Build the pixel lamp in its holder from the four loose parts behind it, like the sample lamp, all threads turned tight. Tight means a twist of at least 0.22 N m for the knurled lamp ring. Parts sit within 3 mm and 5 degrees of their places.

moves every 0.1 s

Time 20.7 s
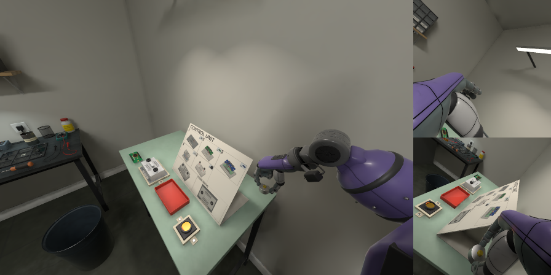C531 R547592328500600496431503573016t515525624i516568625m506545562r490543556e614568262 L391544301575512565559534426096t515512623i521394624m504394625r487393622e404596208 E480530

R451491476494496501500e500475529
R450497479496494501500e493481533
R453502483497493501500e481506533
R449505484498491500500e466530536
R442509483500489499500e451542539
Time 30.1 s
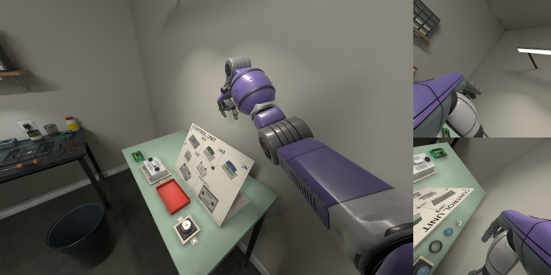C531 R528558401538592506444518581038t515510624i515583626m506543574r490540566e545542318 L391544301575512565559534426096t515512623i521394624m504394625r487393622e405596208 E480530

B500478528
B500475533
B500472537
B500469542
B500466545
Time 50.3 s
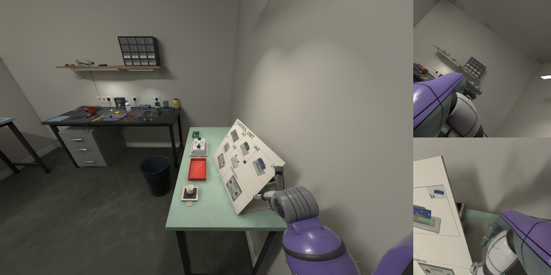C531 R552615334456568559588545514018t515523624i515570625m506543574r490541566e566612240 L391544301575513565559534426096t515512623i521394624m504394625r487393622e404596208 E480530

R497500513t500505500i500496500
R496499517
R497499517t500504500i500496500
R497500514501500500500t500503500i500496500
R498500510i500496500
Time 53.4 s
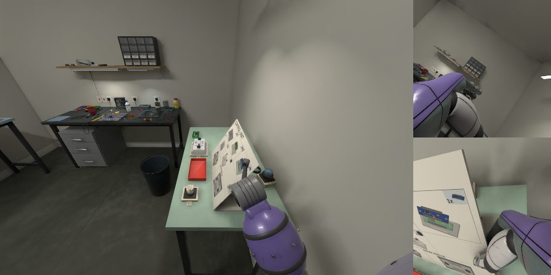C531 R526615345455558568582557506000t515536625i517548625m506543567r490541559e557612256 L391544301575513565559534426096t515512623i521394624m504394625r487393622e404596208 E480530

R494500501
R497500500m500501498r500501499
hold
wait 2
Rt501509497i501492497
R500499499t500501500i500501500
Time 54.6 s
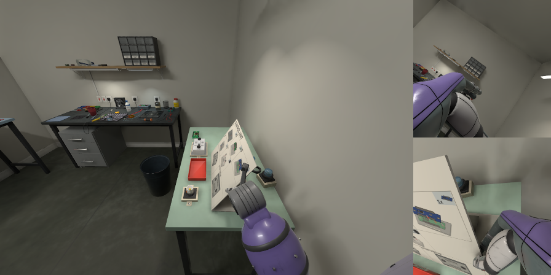C531 R524615340454557568581558506001t515533624i517553626m506544564r490542557e557613252 L391544301575513565559534426096t515512623i521394624m504394625r487393622e404596208 E480530

R494499480502499498500t500487500i498520501m500499507r500499505
R486502481508495491500t500488500i498519500m500498505r500499505e509500484
R478505482514492483500t500493500i499510500m500500506r500499506e513499484
R470506488520490477500t500499500i500502499e511499489
R466503497524491476500t500502500r500499504e503499498
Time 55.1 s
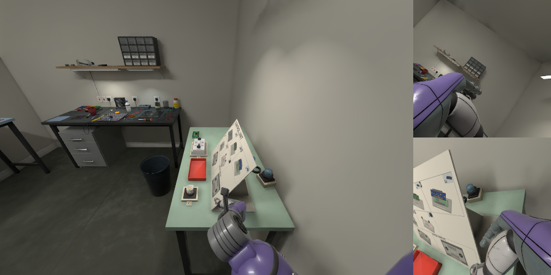C531 R514616332461552575591532526021t515521624i515571626m506543573r490540565e561613244 L391544301575512565559534426096t515512623i521394624m504394625r487393622e404596208 E480530

R468496512521494479500m500501502e491501513
R476486528514498484500t500502500r500500501e479501527
R484479538506502487500e471499537
R489474543501504489500e468494542
R492471547497505489500e466489547
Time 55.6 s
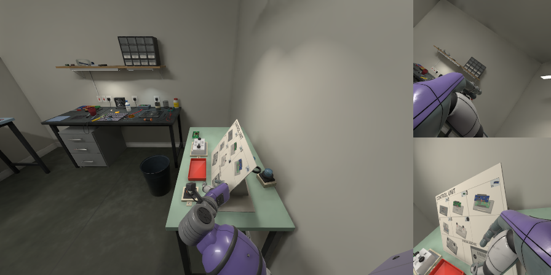C531 R505607348474549584596501529019t515523624i515571625m506544574r490540566e550613258 L391544301575513565559534427096t515512623i521394624m504394625r487393622e404596208 E480530

R494469550493504489500e466483551
R496467554489502488500e468476556
R497464557486500487500e470467558
R497464559481496486500e474458559
R498464559476491485500e478448559
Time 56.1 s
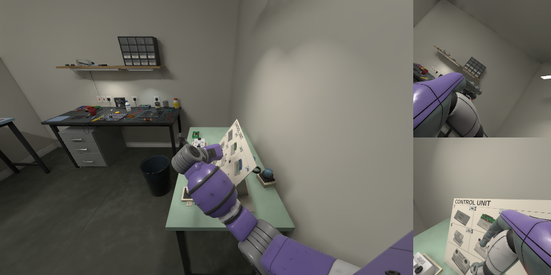C531 R503590377489572568594486531019t515523624i515571625m506544574r490540566e534598287 L391544301575513565559534427096t515512623i521394624m504394625r487393622e404596208 E480530

R500470553470483487500
R502473546465476489500
R504479534464471490500
R506483523466468491500
R509486513471464491500
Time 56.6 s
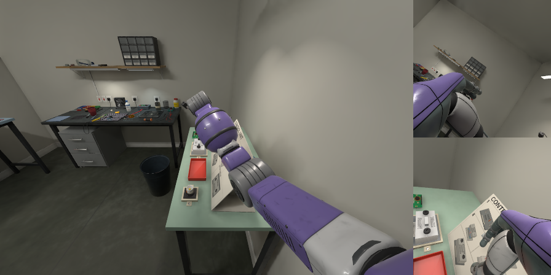C531 R505580394489599508566501575019t515523624i515571625m506544574r490540566e528567310 L391544301575513565559534427096t515512623i521394624m504394625r487393622e404596208 E480530

R511485507476460491500
R514486503482457491500
R517486501488458491500
R517487502492463492500
R516489502495470493500
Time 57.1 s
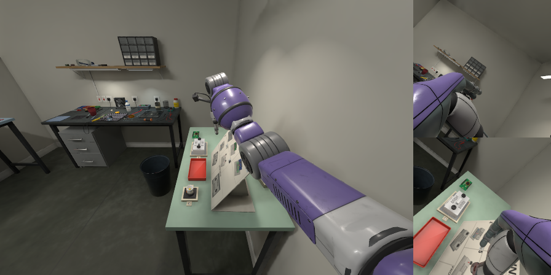C531 R513572394511598481504519598019t515523624i515571625m506544574r490540566e534551316 L391544301575512565559534426096t515512623i521394624m504394625r487393622e404596208 E480530

R512493502497481495500
R507497502499490497500
R503499501500496499500
hold
R500500500500500500500
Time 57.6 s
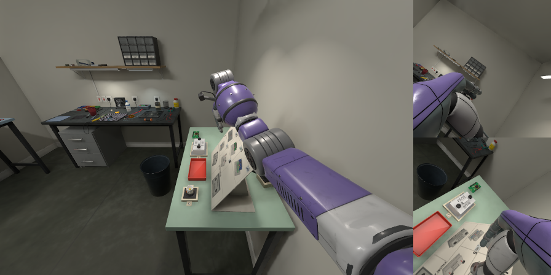C531 R516571394517597481491520598019t515523624i515571625m506544574r490540566e537549317 L391544301575512565559534426096t515512623i521394624m504394625r487393622e404596208 E480530

hold
hold
B501500500
B509497500
B524492500
B539487501
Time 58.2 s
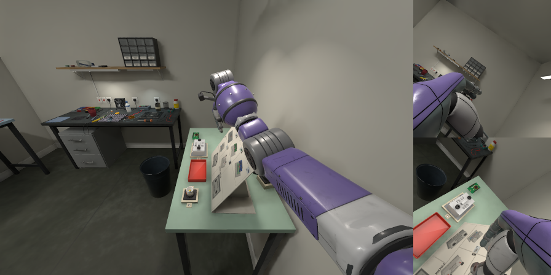C530 R516570395517597482491520598019t515523624i515571625m506544574r490540566e537549319 L391543301575512565559534427096t515512623i521394624m504394625r487393622e404596210 E480530

B547484501
B545484500
B535487500
B519493500
hold
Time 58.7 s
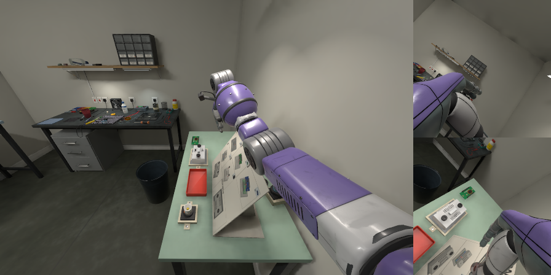C531 R516571394517597481491521597019t515523624i515571625m506544574r490540566e536548316 L391544301575513565559534426096t515512623i521394624m504394625r487393622e404596207 E480530

hold
hold
hold
hold
hold
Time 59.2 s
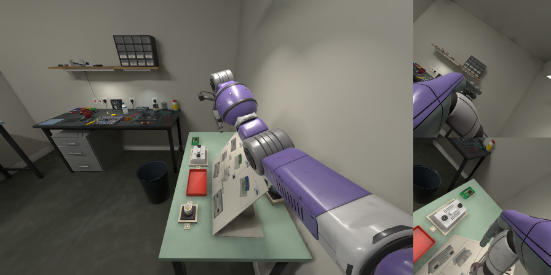C531 R516571394517597481491520597019t515523624i515571625m506544574r490540566e536548317 L391544301575513565559534426096t515512623i521394624m504394625r487393622e404596208 E480530

hold
R501499500t500499500
R508497501500501501500t500494500i500506500
R517493503499502503500t500488500i500511500
R534487505498505507500t500485500i500514500
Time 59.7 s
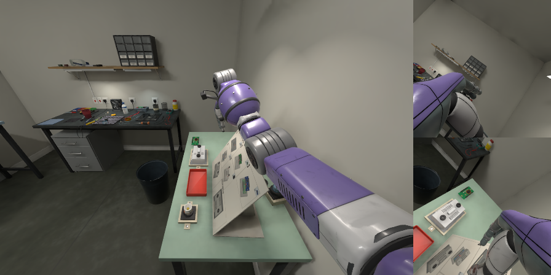C531 R520570395515597481492521598026t515518625i515576626m506544574r490540566e538548317 L391544301575512565559534426096t515512623i521394624m504394625r487393622e404596208 E480530

R549483507497508510500i500510500
R559486507496507510500
R563494506495505509500i500502500
R560506502495501504500
R553516498496496499500
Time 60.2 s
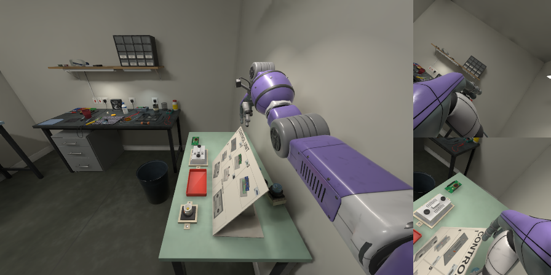C531 R548565397499596473498527596043t515507624i515586626m506544574r490540566e553538318 L391544301575512565559534426096t515512623i521394624m504394625r487393622e404596208 E480530

R546526495497490494500
R543534494497484491500
R538544495498475487500
R532549498498467484500
R521551502500460483500
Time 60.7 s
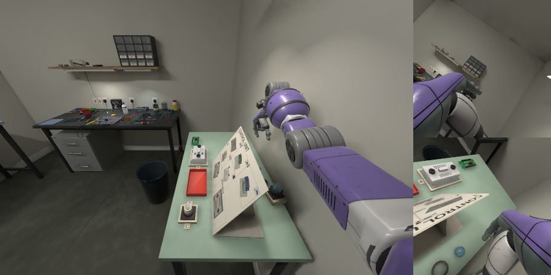C531 R570585395527592472470535589043t515507624i515586626m506544574r490540566e562546316 L391544301575513565559534426096t515512623i521394624m504394625r487393622e404596208 E480530

R510546507502458484500
R502548511505457486500
R496548513508461490500
R493548510512483501500
R493547505514506512500
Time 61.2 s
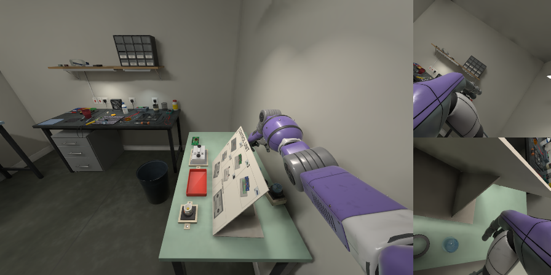C531 R572609401551586508429536560043t515507624i515586626m506544574r490540566e564562312 L391544301575513565559534426096t515512623i521394624m504394625r487393622e404596208 E480530

R496541500514524518500
R499533495514533518500
R501526494513532515500
R502522495511525510500
R502516498506515506500
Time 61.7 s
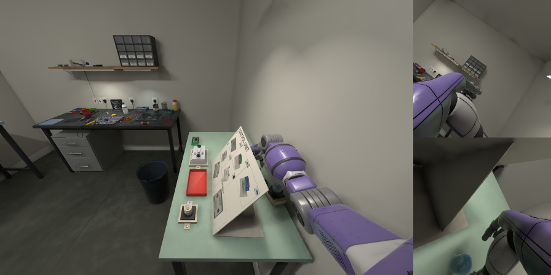C531 R571626400531594510461503592043t515507624i515586626m506544574r490540566e568582300 L391544301575513565559534426096t515512623i521394624m504394625r487393622e404596208 E480530

R501510499503506502500
R501504500501502500500
hold
hold
hold
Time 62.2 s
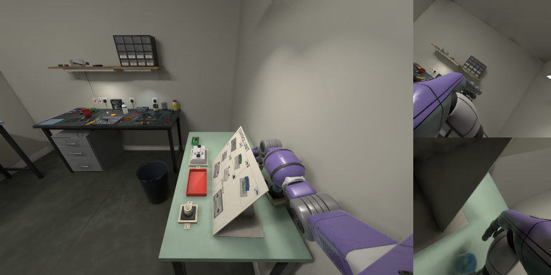C531 R571629399530595511467500594043t515507624i515586626m506544574r490540566e568584298 L391544301575513565559534426096t515512623i521394624m504394625r487393622e404596208 E480530

R503509500t500502500i500498500
R505517500t500505500i500496500
R506519500i500496500
R505516501t500504500i500496500
R504513501t500503500i500495500
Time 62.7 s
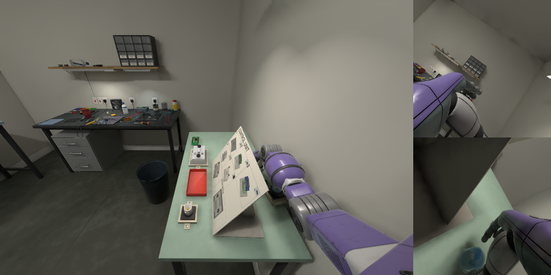C531 R573636399530595511466500594036t515512624i515581626m506544574r490540566e567584299 L391544301575513565559534426096t515512623i521394624m504394625r487393622e404596208 E480530

R503511500t500503500
R502508500t500503500i500495500
R502507500t500504500i500495500
R501504501t500504500i500495500
Rt500504500i500494500
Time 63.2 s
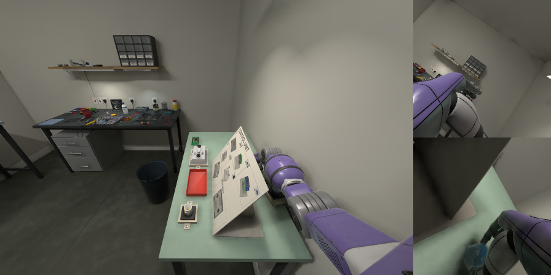C531 R574640400530595511466500594027t515517624i515574626m506544574r490540566e566583299 L391544301575513565559534426096t515512623i521394624m504394625r487393622e404596208 E480530

Rt500504500i500494500
R500500500t500504500i500494500
Rt500505500i500497500
Rt500504499i500496499
R500499500t501508499i501491498m500500498r500500498
R499495500500499500500t501511498i501487497m500500497r500500497
R499488501499498499500m500500497
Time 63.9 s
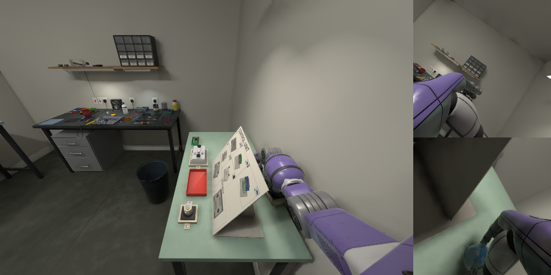C531 R574639400530595511466500594022t515519624i515569626m506544572r490540564e567583299 L391544301575513565559534426096t515512623i521394624m504394625r487393622e404596208 E480530

R499478503498497497500t501513498i502487497m500500497r500500497
R499468506498495494500i502488497m500500497r500500497
R501463509498492492500m500500497
R504461511497491490500m500500497r500500497
R505459513497490488500
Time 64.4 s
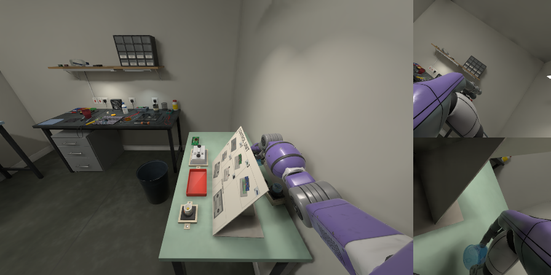C531 R575623403540591511456508590022t515519625i515569625m507544568r490540560e567577304 L391544301575512565559534426096t515512623i521394624m504394625r487393622e404596208 E480530

R505460513498490488500m500500497r500501497
R505459514498490488500
R504459514499491489500m500500497r500501498
R502457514500491490500
R500457512500493491500
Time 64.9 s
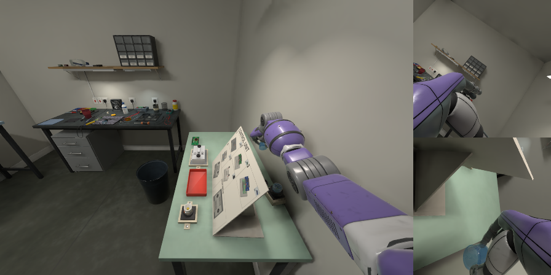C531 R578601410555582517445520581022t515519625i515569625m507544564r490541557e565563311 L391544301575512565559534426096t515512623i521394624m504394625r487393622e404596208 E480530

R495453510499495493500m500501499r500501499
R489452507499498496500
R480450503498502501500
R470450498497506505500
R460456493497510510500
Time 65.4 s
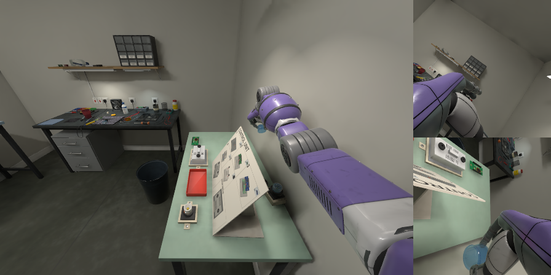C531 R570576413557580515445524580022t515519625i515569625m507545563r490542556e558546317 L391544301575512565559534426096t515512623i521394624m504394625r487393622e404596208 E480530

R454463489498512512500
R450473487498512512500
R450484487498511510500
R446493487499510507500
R445500487500509503500
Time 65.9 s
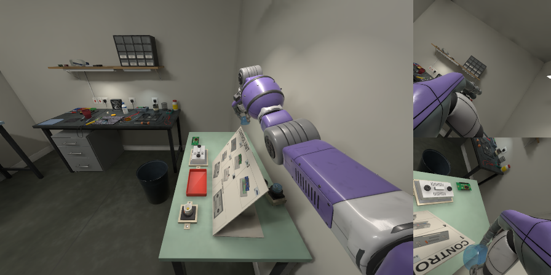C531 R544564407544590503458517589022t515519625i515569625m507545563r490542556e547543318 L391544301575512565559534426096t515512623i521394624m504394625r487393622e404596208 E480530

R440507485501508500500
R439511483501507498500
R437516480501507496500
R439519478502507494500
R441525474504507493500
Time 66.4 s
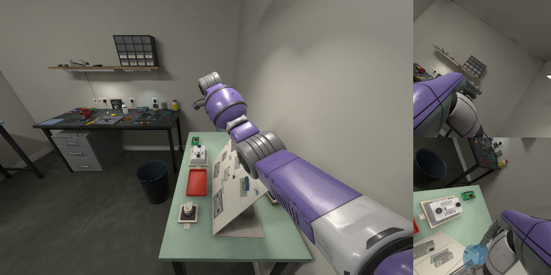C531 R512570397548588499471517594022t515519625i515569625m507545563r490542556e530551316 L391544301575513565559534426096t515512623i521394624m504394625r487393622e404596208 E480530

R445528471505505494500
R449533467505503495500
R453536464506501496500
R457539461508499497500
R462539459508497499500
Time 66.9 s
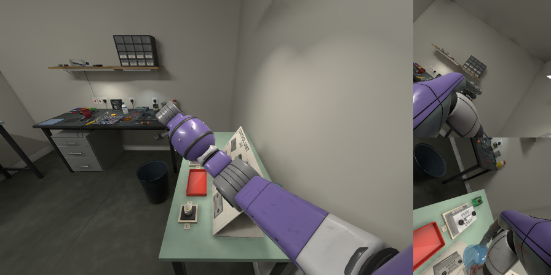C531 R487587381555583507476507597022t515519625i515569625m507545563r490542556e518568306 L391544301575513565559534426096t515512623i521394624m504394625r487393622e404596208 E480530

R466541456508496500500e500541476
R471542455507495502500
R477544451506494504500
R486540450504493507500
R501534448498492511500
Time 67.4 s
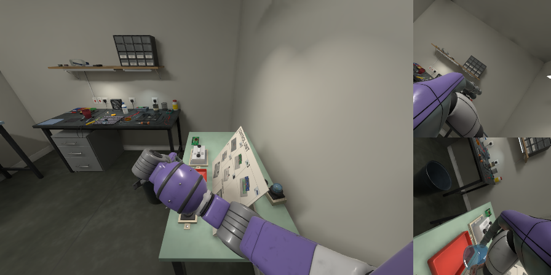C531 R472608357549584523467494594022t515519625i515569625m507545563r490542556e522590292 L391544301575512565559534426096t515512623i521394624m504394625r487393622e404596208 E480530

R514529449493492513500
R523523460490493512500
R524520473489494510500
R517515487492497506500
R507511496496499502500
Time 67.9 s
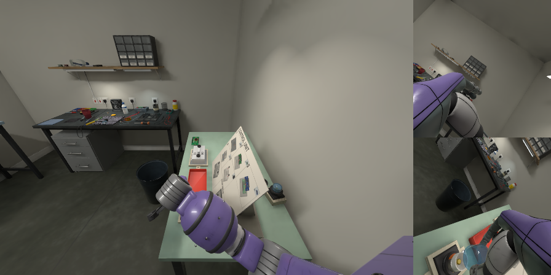C531 R480621338529595515457499590022t515519625i515569625m507545563r490542556e539604279 L391544301575513565559534426096t515512623i521394624m504394625r487393622e404596208 E480530

R502506500498500500500
hold
hold
hold
R499505499e505499503
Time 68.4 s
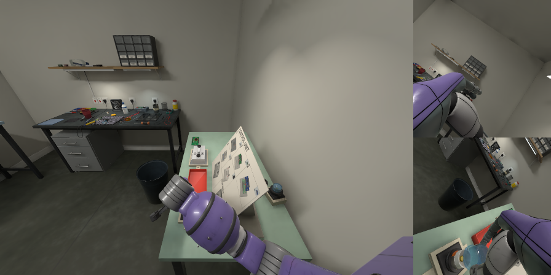C531 R481622338529595514457500590022t515519625i515569625m507545563r490542556e539605278 L391544301575513565559534426096t515512623i521394624m504394625r487393622e404596208 E480530

R499510499501500501500e508499503
R499511500e509499503
R500509500e507498503
R500508500e504499502
R500509500
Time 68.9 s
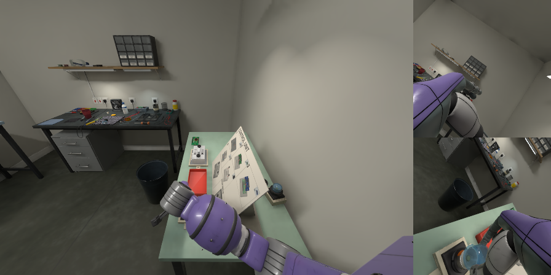C531 R480627338528595514457499590022t514519625i515569625m507545563r490542556e543604280 L391544301575513565559534426096t515512623i521394624m504394625r487393622e404596208 E480530

R500510499
R500510500
R500509500
R500507500
R500505500
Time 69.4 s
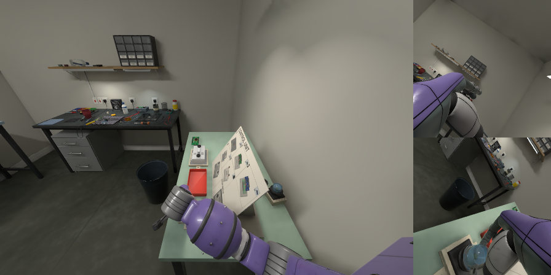C531 R480632337528595514457499590022t515519625i515569625m507545563r490542556e544605278 L391544301575513565559534426096t515512623i521394624m504394625r487393622e404596208 E480530

R500504501
hold
hold
hold
R500501500500501500500t502510498i501492498r500501500
R500500500500502500500t500503500i500497500r500501500
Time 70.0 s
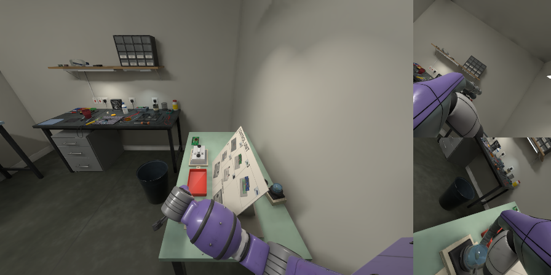C531 R480633338528595514458499591022t515519624i515569625m507545563r490543556e543605278 L391544301575513565559534426096t515512623i521394624m504394625r487393622e404596208 E480530

Rt500499500i500501500r500499500
R500499500t500498500i500501500r500499500
R500494500t500498500i500502500
R500488500t500498500i500502500
R500482500t500495500i500507500m500499502r500500502
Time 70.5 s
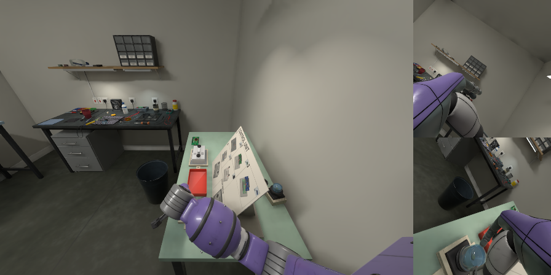C531 R480629337528595514459499591027t514516625i515572626m507545563r490542556e543605279 L391544301575512565559534426096t515512623i521394624m504394625r487393622e404596208 E480530

R499479501501501500500t500491500i500512500m500499505r500499505
R495476507506505500500t501489500i500514500m500498507r500499505
R491474516513510500500t501493500m500499507r500499506
R488475533518518498500m500500506r500499505
R490477547519523495500r500499504e461478521
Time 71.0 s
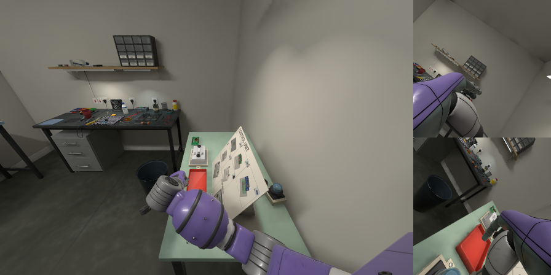C531 R477617348534591526476482595044t515506625i515587626m507543572r490540564e535601283 L391544301575513565559534427096t515512623i521394624m504394625r487393622e404596208 E480530

R498474555511523495500e462469528
R509470555502520496500m500500501r500500501
R519467551495516498500
R524465549492513500500
R529464546489511502500
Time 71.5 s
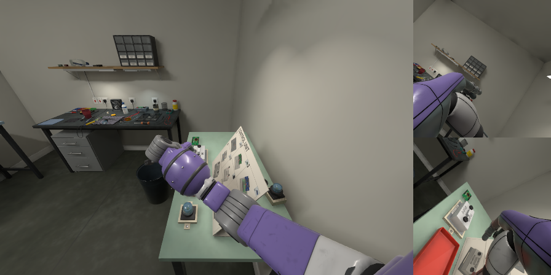C531 R485600374545589511506485599044t515506625i515587626m506543574r490540566e520582298 L391544301575513565559534427096t515512623i521394624m504394625r487393622e404596208 E480530

R532464541488509503500
R538462538488507505500
R542462534488505506500
R547463529489502506500
R549464524490499506500
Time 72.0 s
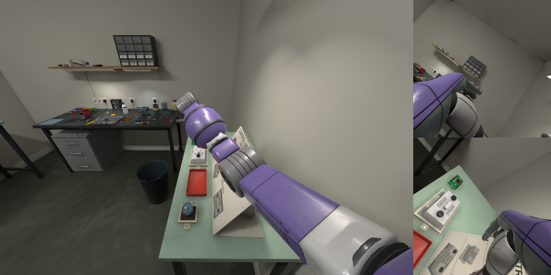C531 R506582390537592487516508598044t516506625i515587626m506543574r490540566e522559311 L391544301575512565559534427096t515512623i521394624m504394625r487393622e404596208 E480530

R546470518492497506500
R539476512493496506500
R527485507496497504500
R515491504498498502500
R505497501
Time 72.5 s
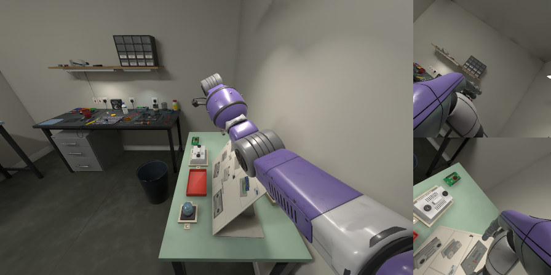C531 R520572395531593480510517598044t515506625i515587626m506543574r490540566e531549316 L391544301575512565559534426096t515512623i521394624m504394625r487393622e404596208 E480530

hold
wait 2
Ri500502500m500500501
Rt499496500i502506500m499501512
Rt499490500i505510500m498510532
Rt500485499i506512500m499538547
